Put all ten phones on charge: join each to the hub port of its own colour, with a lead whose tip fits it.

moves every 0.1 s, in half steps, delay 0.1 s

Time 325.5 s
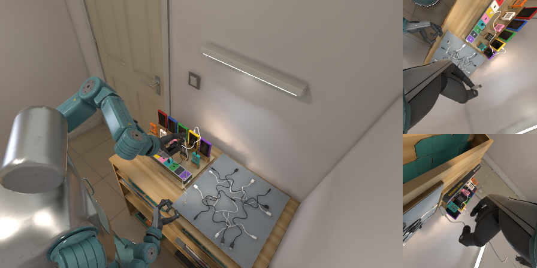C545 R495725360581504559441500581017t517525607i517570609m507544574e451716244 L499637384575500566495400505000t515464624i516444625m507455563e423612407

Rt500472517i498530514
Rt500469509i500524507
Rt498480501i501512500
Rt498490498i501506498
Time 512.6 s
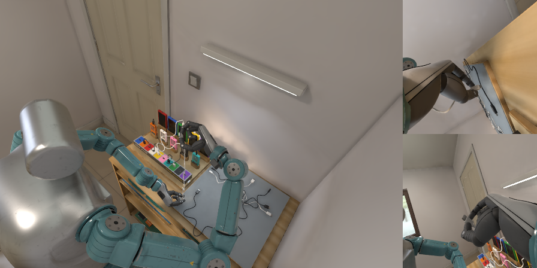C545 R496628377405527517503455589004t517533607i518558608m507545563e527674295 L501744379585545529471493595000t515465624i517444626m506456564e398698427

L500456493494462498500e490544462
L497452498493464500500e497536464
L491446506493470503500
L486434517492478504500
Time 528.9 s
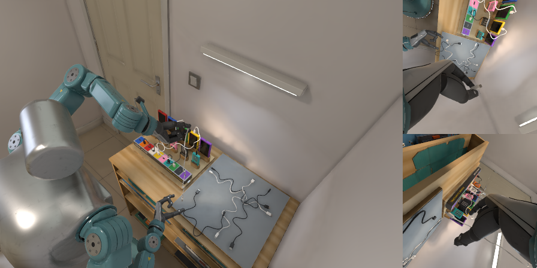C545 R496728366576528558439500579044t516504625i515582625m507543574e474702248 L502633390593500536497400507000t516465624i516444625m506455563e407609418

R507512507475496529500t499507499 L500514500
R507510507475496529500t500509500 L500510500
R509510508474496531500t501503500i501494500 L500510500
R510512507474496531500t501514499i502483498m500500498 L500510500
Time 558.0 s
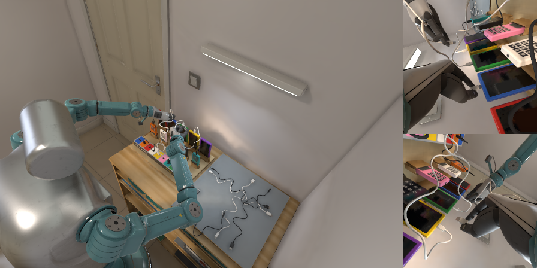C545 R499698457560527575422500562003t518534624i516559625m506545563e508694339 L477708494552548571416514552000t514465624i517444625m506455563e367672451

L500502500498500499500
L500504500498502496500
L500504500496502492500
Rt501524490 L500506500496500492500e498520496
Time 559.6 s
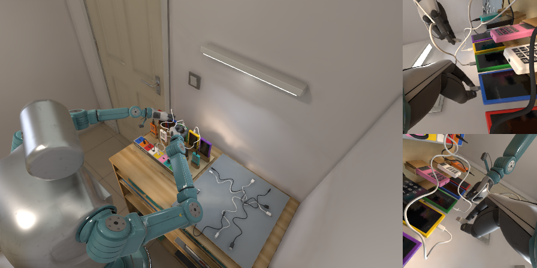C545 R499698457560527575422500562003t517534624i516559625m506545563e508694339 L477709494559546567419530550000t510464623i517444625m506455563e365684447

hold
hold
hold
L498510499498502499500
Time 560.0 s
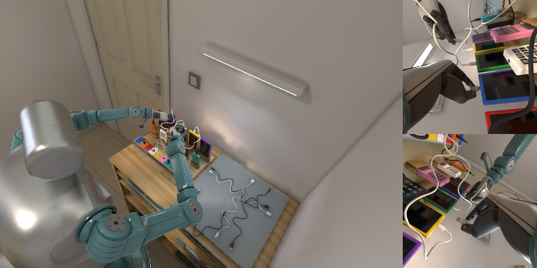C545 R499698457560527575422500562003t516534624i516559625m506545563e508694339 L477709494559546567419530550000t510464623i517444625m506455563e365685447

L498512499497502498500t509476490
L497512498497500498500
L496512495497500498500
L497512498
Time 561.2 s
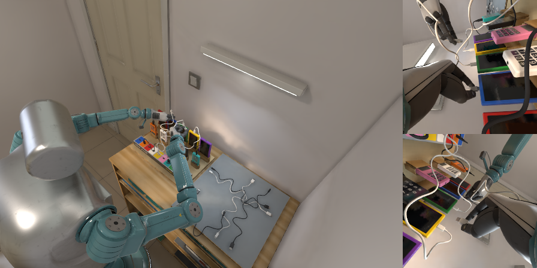C545 R498698457560527575422500562003t516534624i516559625m506545563e508694339 L477710494560545566420534550000t510463623i516443626m506455563e365689445

Lt512471486i507533482
L496514499t512470486
L494514498t513470486i507533482
hold
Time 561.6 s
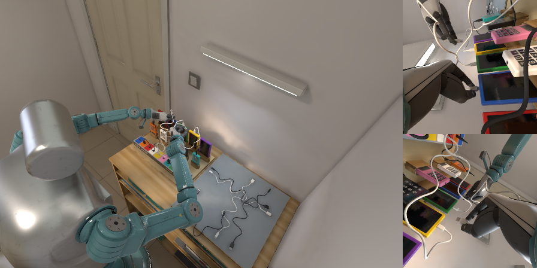C545 R499698457560527575422500562003t516534624i516559625m506545563e508694339 L477710494561545565420534550000t510462623i516444626m506455563e365689445

L499516502
hold
hold
hold
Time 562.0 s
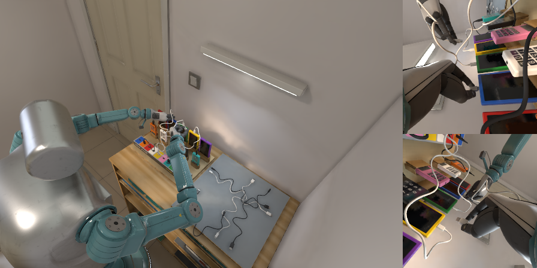C545 R498698457560527575422500562003t516534624i516559625m506545563e508694339 L477710494561545565421534550000t510462623i516444626m506455563e365689444

hold
L497516501t514466482i509537477
L496518499t514465481i509538476
L494518498i509539476
L496518499i509538477
hold
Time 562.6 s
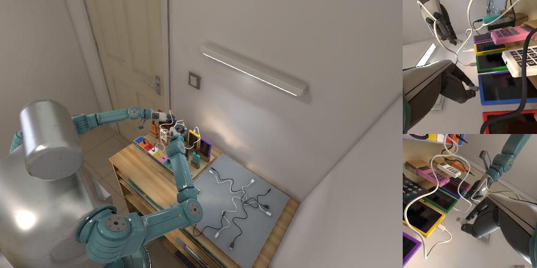C545 R499698457560527575422500562003t516534624i516559625m506545563e508694339 L477710494561545566421534550000t510462623i516443626m506455563e365690444

L499518502
hold
L497518501
hold
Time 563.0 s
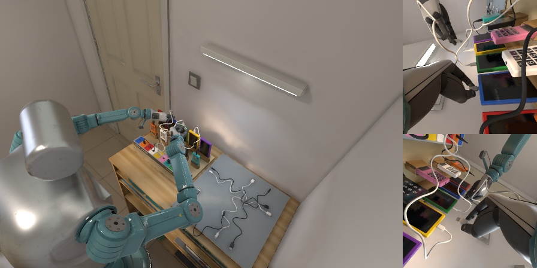C545 R498698457560527575422500562003t516534624i516559625m506545563e508694339 L477710494561545566421534550000t510462623i516443626m507455563e365690444

Lt516463479i510541473
L499518502t516462478i511542472
L499520502t516461477
L497520501i511543471
L496520499
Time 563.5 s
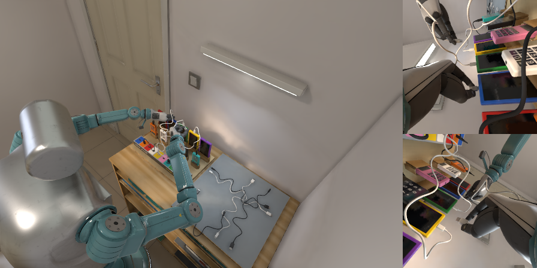C545 R498698457560527575422500562003t516534624i516559625m506545563e508694339 L477710494561545566421534550000t510462623i516443626m506455563e365690444

L496522499
L497522501
hold
hold
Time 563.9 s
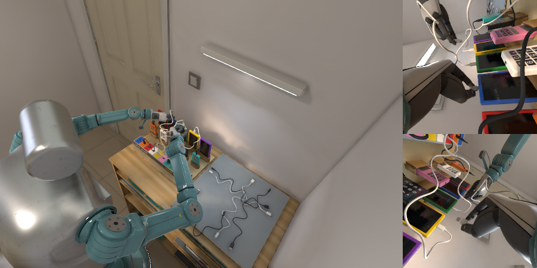C545 R498698457560527575422500562003t516534624i516559625m506545563e508694339 L477710494561545566421534550000t510461623i516443626m507455563e365690444

hold
L499522502
hold
L497524501
L497524498t517462477
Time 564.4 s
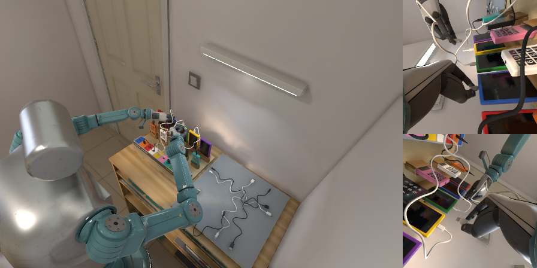C545 R498698457560527575422500562003t516534624i516559625m506545563e508694339 L477710494561545566421534550000t510461623i516443626m507455563e365691444

hold
L497526501
hold
Lt511462478i510544471
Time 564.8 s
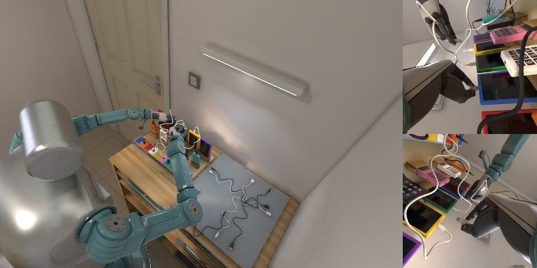C545 R498698457560527575422500562003t516534624i516559625m506545563e508694339 L477711494561544566421534550000t510461622i516443626m507455563e365691444

Rt500524490i504476489
hold
Lt517467480i510544470
Lt520471483
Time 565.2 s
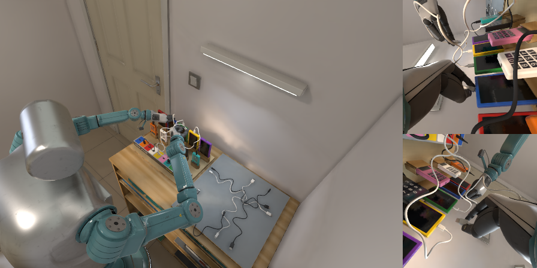C545 R499698457560527575422500562002t513535624i518559625m506545563e508694339 L477712493561546565421534550000t502454619i517443626m507455563e366691443

Rt506523491
L497510505
Rt509522491 Lt521471483i509543471
L496510507
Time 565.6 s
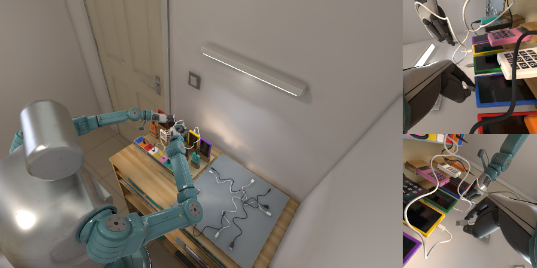C545 R499698457560527575422500562001t511535623i519559625m506545563e508694339 L477712493561546565421534550000t502454619i517443626m507455563e366692443

L493510507t522471483
Rt509523491
hold
Lt523471483
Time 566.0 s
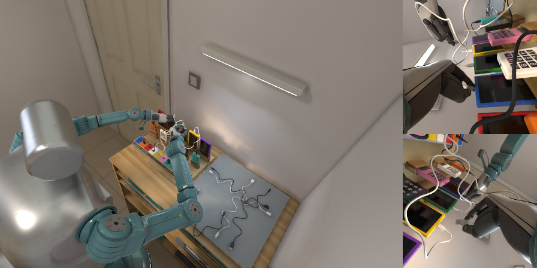C545 R499698457560527575422500562002t514535624i519559625m506545563e508694339 L477712493561546565421534550000t502454619i517443626m507455563e366692443

hold
hold
Lt524470482
Lt524472484i509542473
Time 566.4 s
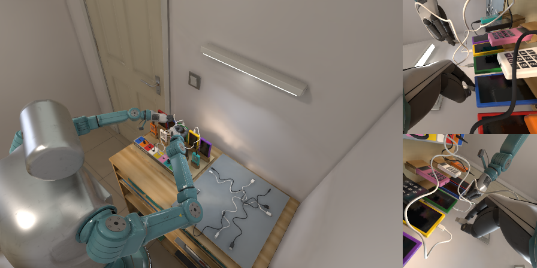C545 R499698457560527575422500562003t517534624i518559625m506545563e508694339 L477712493561546565421534550000t502454619i517443626m507455563e366692443

L491510511t525478489i507536479
L488508514t525483493i505531485
L487508513t523486495i504527487
L489510512501498503500t522488496i504526489
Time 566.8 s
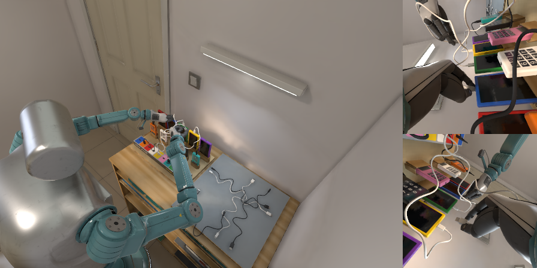C545 R499698457560527575422500562003t517534624i518559625m506545563e508694339 L476712494561545565421534551000t505456620i517441627m507455563e365691443

Lt519489496i503525489
Lt516487495i504524490
Lt509486495i504522491
L496514502t503485494i504523491
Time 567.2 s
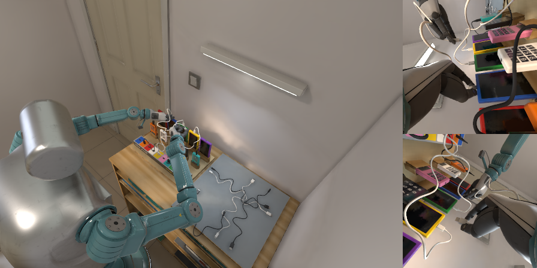C545 R498698457560527575422500562003t517534624i518559625m506545563e508694339 L475711495561545565421534550000t514462623i516441627m507455563e365691443

Lt503485495
Li503522492
Lt504486495i504522492
hold
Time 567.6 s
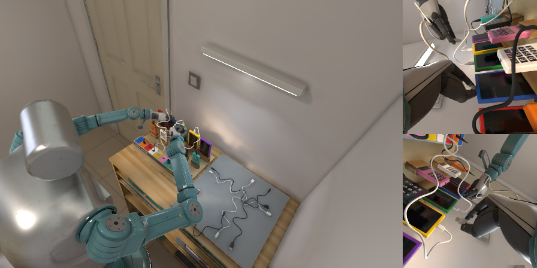C545 R499698457560527575422500562003t517534624i518559625m506545563e508694339 L475712495561545565420534550000t512461623i519441627m507455563e365691443

Li495521492
Lt505488496
hold
hold
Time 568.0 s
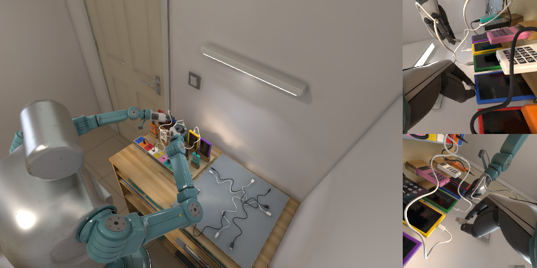C545 R499698457560527575422500562003t517534624i518559625m506545563e508694339 L475712495561546565420534550000t510461623i515441627m507455563e365691443

hold
hold
L498504503
L501500503
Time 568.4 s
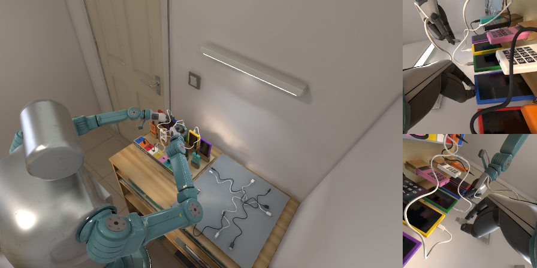C545 R499698457560527575422500562003t517534624i518559625m506545563e508694339 L475712495561546565420534550000t510461623i515441627m507455563e365691443

L501498503
L502496501
hold
hold
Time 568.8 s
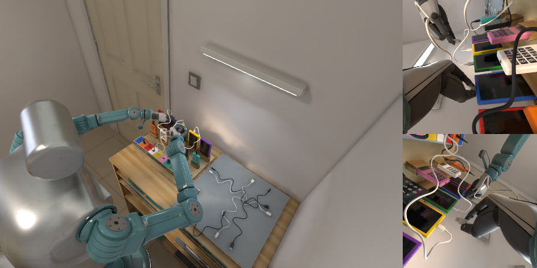C545 R499698457560527575422500562003t517534624i518559625m506545563e508694339 L476712495560546565420533550000t510463624i516442627m507455563e365690444

hold
hold
hold
Lt506486496i503518493m500500501
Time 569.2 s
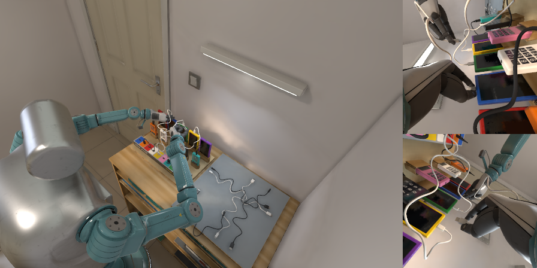C545 R499698457560527575422500562003t517534624i518559625m506545563e508694339 L476712495560546565420533550000t511463624i516443627m507455563e365690444

Lt505495498i501508496m500500504
L500500500t504504500i499497498m500501508
Lt504506500i499493499m500501509
Rt505524490i502477489 Lt504506501i499493500
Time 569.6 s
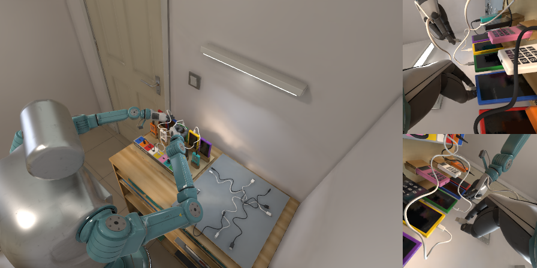C545 R499698457560527575422500562003t517534624i518559625m506545563e508694339 L476712495560546566420533550001t512465624i516442626m507456567e365690444

Lt503506501m500501503
L500504500t504506501i500498500m500500502
Rt501524490i504478490 Lt504506501i501500500
Lt504507501i500501500
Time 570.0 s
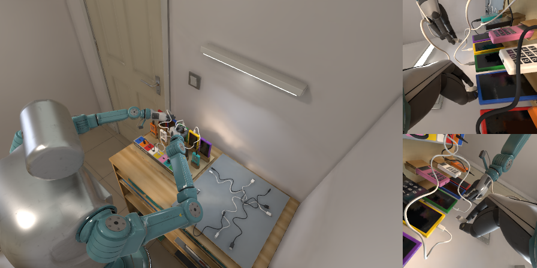C545 R499698457560527575422500562002t521534624i516558625m506545563e508694339 L476711495560546566420533550007t513468624i515436625m507457573e365690444

hold
Rt498524491i502477490 L501502498504502505500t504507502
L502496497512506515500
L501490496516510523500t505505502e499444526
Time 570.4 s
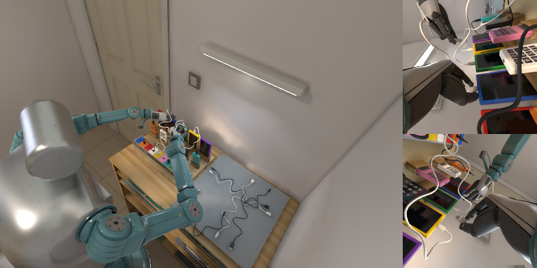C545 R499698457560527575422500562003t521534624i518559625m506545563e508694339 L476711495560545566420532551009t514470624i515436625m507456574e365689445

L502484494518512524500e502438526
L502480494520510523500t499498500e505444521
L503482495520510523500t497496499e509452516
L501488498514508519500t497496499e508466510
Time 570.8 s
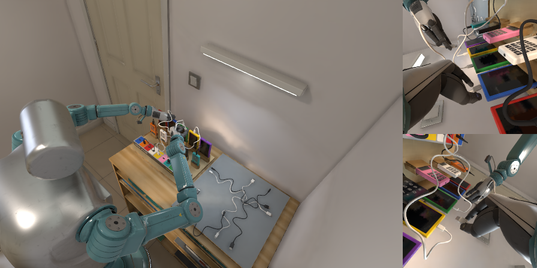C545 R499698457560527575422500562003t519534624i518559625m506545563e507694339 L477708494557546568420511560013t518475626i515436625m507456574e365678449

L500494500e504482505
Le502496501
L500498500502500501500
L501500498
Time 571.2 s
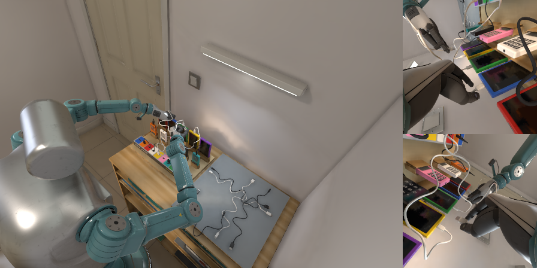C545 R498698457560527575422500562003t519534624i518559625m506545563e507694339 L476706494556547569422500563010t515471625i515436625m507456574e366673451

L501500498500500500500
hold
hold
hold
L499502504496500495500t500494500i501505500
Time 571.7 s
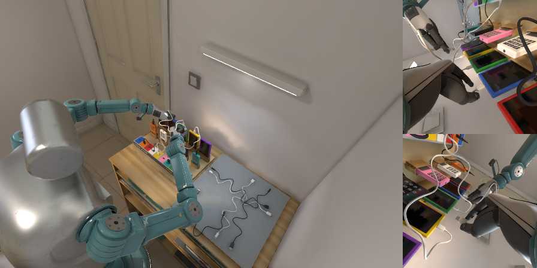C545 R499698457560527575422500562003t519534624i518559625m506545563e507694339 L477706493555547569422500563010t515471625i515436625m507456574e366673451

L498504506491500492500
L497502505t500494500i501506500
L499500502t500498499i500502499
L502502497499500497500t501488496i502512496m500500499
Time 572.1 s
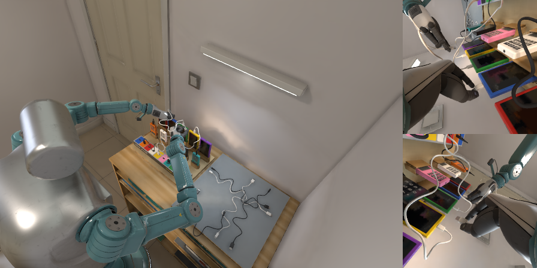C545 R499698457560527575422500562003t519534624i518559625m506545563e507694339 L476707494557547567422505563002t516466625i516441626m507456574e366675450

L503506495498500496500t502477491i504522491m500500497
L501510496497500498500t504468485i506530484
L498514499497500498500t505466482i507532481m500500497
Rt500523491i503476489 L497518501495500497500t505471484i506528483m500500497
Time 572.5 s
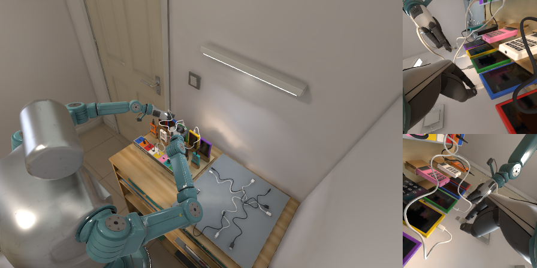C545 R499698457560527575422500562003t519534624i518559625m506545563e507694339 L477707494558546567422508562000t513455621i517451623m507456571e366677449

L494520501494500494500t506478489i505522487m500500497
L493524500493500496500t504507503i499495502m500500504
L493526500495500497500t506498500i501504498m500500503
L494528498496500499500t507489496i502513494m500500499
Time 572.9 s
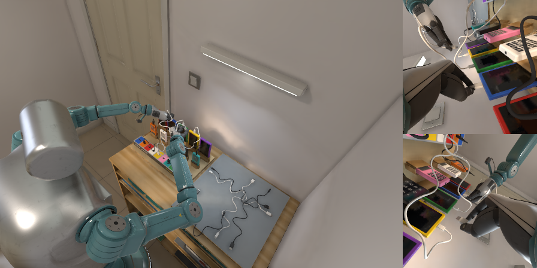C545 R499698457560527575422500562002t518534624i516559625m506545563e507694339 L477707494560545565423514562000t510454621i517449623m507456570e366681448

L497528498t504506503i499497502m499500502
Rt499523490i505476489 L497528498498502503500t503510504i499495503
Lt503512504i499495502
Lt503508502m500500503
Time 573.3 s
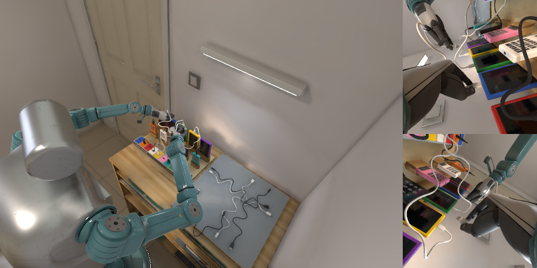C545 R498698457560527575422500562002t518534624i516559625m506545563e507694339 L476708494561545565423516562000t514460624i515440627m506456573e366683447

Lt501502501i501504499m500500501
Lt501499500i501504499
hold
L499500502t500497499i500505498
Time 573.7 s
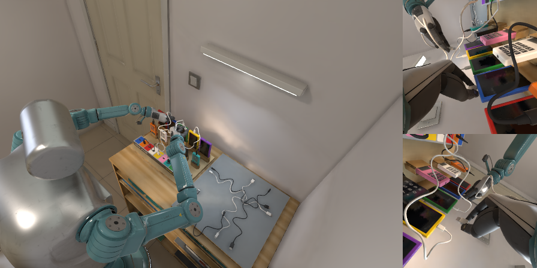C545 R498698457560527575422500562003t517534624i516559625m506545563e507694339 L476711494561546564423516562002t515465625i516440627m506456575e366684447

L500500500i501505498
Lt500497499i501506498
L501494498502500504500t500503499i500500498
L501486498508500510500t500506499i500496498
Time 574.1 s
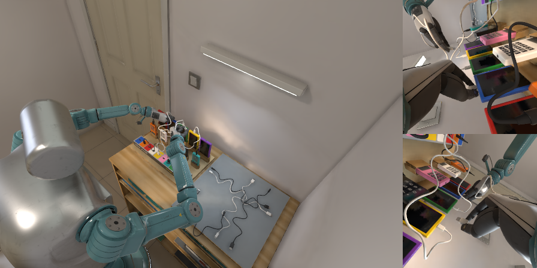C545 R499698457560527575422500562003t517534624i516559625m506545563e507694339 L476711494561546564423515562001t515465625i516441626m506456575e366684447

L502478497512500515500t500506499i500495498
L502476497513500516500
L502482497511500512500t500501500i499497501
hold
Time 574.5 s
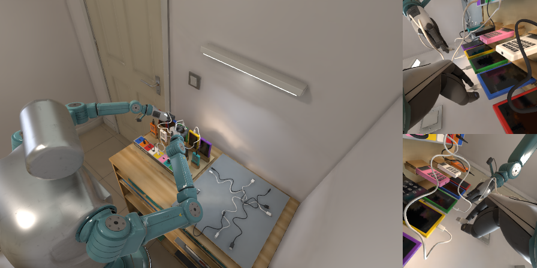C545 R498698457560527575422500562003t517534624i516559625m506545563e507694339 L476707494557547568422503563009t515471624i516438624m506456575e366675450

Rt500523491
hold
hold
hold
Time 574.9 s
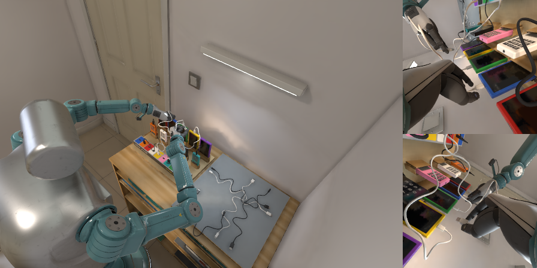C545 R499698457560527575422500562003t516534624i516559625m506545563e507694339 L476706493555547569422500563010t515470624i515436625m506456575e366673451

hold
hold
L498500499495500497500t500495500i500504500
L498500499493500493500
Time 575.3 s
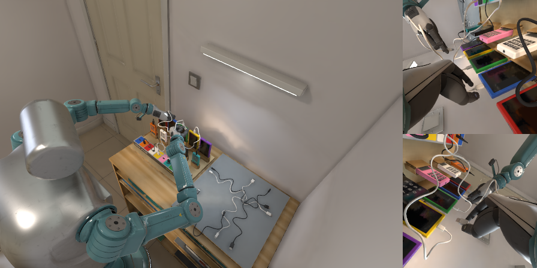C545 R499698457560527575422500562003t514534624i516559625m506545563e507694339 L476706493555547569422500563010t515470624i515436625m506456575e366673451

Li500504500
Lt500496500i501504500
L499502502498500499500i501504500
L497506501498500496500t500501500i500501500
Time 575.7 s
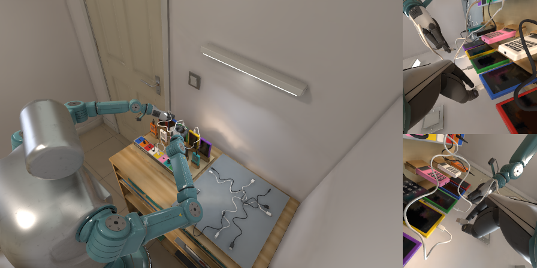C545 R499698457560527575422500562003t514534624i516559625m506545563e507694339 L476706493557547567422505563002t516465624i516440625m506456575e365675450

L497510501496500495500t501490497i501510497m500500498
L496512502496500495500t501494498i501506498m500500497
Lt501493498i501507498m500500497
Lt501495499i501505499m500500497
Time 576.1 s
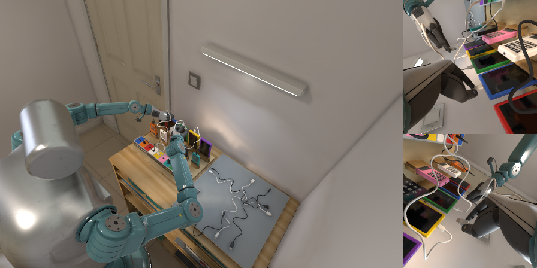C545 R499698457560527575422500562003t514534624i516559625m506545563e507694339 L476707493559546566422509562000t514463624i516443625m506456573e365678449

Lt502494498i501506498
Lt502493498i501508497
Lt502491498i502509497m500500499
L499512502497500501500t502491497i502510496
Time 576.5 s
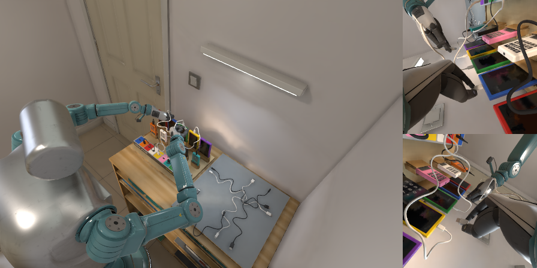C545 R499698457560527575422500562003t514534624i516559625m506545563e507694339 L476707493559546566422509562000t514462624i516443625m506456570e365678449

L499514504496500499500t502494498i501507498m500500499
Rt504523491 L498518503497500498500t502496499i501506499
L499520502497500498500t502495499i501507498
Lt503494498i502509497
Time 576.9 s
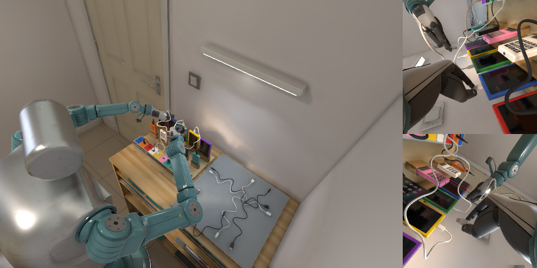C545 R498698457560527575422500562003t514534624i516559625m506545563e507694339 L476708494560546566423512562000t513462623i516442626m506456570e365680449

Lt504492498i502511497
Lt504491497i502512496
Lt505490497i502513496m500500499
Lt505489497i502514495m500500498
